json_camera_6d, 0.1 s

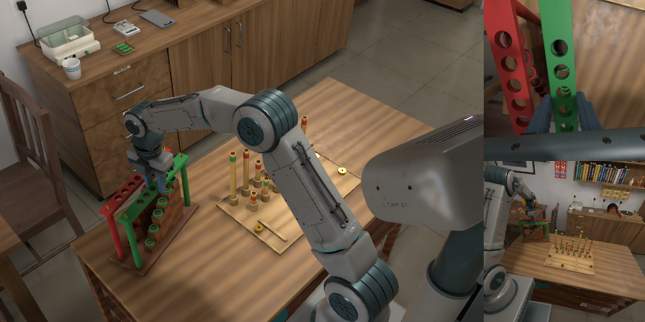R -229 64 1228, 0 72 69, 89 32 -33, 31. Base. Camera 1119, 0 -72 -69
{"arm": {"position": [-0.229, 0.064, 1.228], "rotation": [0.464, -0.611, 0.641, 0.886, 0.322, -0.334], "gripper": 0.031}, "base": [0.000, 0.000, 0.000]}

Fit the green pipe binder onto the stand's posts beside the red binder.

{"arm": {"position": [-0.229, 0.066, 1.230], "rotation": [0.464, -0.611, 0.641, 0.886, 0.322, -0.334], "gripper": 0.021}, "base": [0.000, 0.000, 0.000]}
